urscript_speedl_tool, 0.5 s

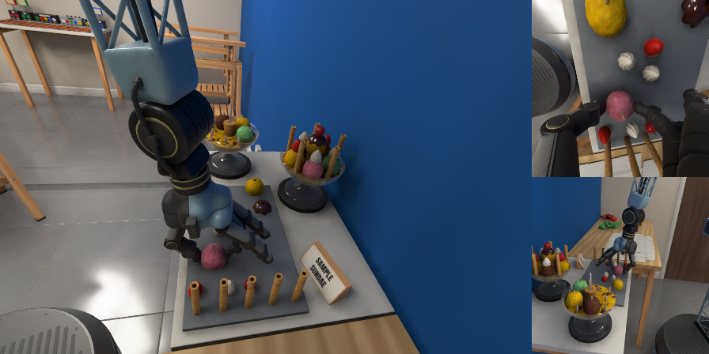R -56 419 303, 17 99 2, 98 -17 10, 43, tips 0 -34 175, 30 108 170, 0 32 177, -30 108 168. Camera 462, 7 59 81, 99 -12 0

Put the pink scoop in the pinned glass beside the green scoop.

speedl(in_tool([0.052, 0.017, -0.091, 0.00, -0.01, 0.10]), a=5)
rq_move(209)
set_thumb([0.000, 0.000, 0.000])
set_index([0.000, -0.012, 0.007])
set_middle([0.000, 0.000, 0.000])
set_ring([0.000, -0.017, 0.009])
